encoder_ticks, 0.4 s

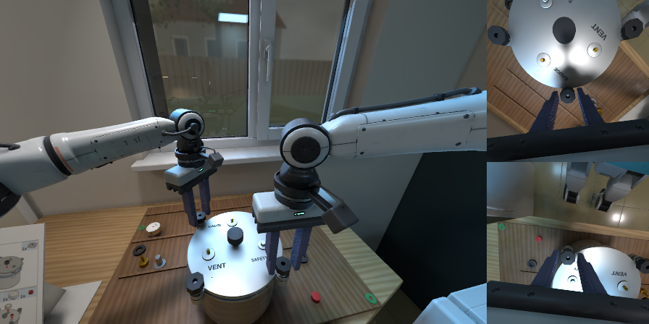R joints 127 31 -111 113 120 -78 68, 374 -107 187, -1 1 -100, -9 100 1, 42. L joints 104 18 -92 72 -78 97 -69, 530 86 186, 0 0 -100, -84 55 0, 42. Torso joints 360. Base. Camera 162 -8 514, 91 -7 -41, -8 -100 0
3495,2406,785,3338,3408,1156,2822,42,3229,2254,1006,2870,1160,3146,1268,42,360,0,0,2048

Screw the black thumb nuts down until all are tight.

3429,2422,862,3340,3363,1101,2291,42,3246,2253,979,2872,1180,3129,1817,42,361,0,0,2048
